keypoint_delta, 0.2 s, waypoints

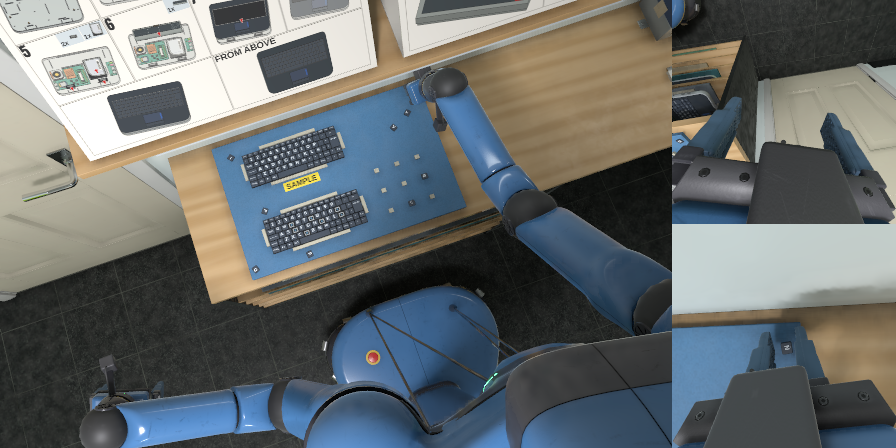R 168 1301 568, -19 90 39, 90 0 44, 26. L -431 1174 -134, -16 97 16, -99 -16 -3, 94. Base. Camera 1342, -2 98 17, 100 2 0

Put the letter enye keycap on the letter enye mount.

R500502500 L500500500 B500500500
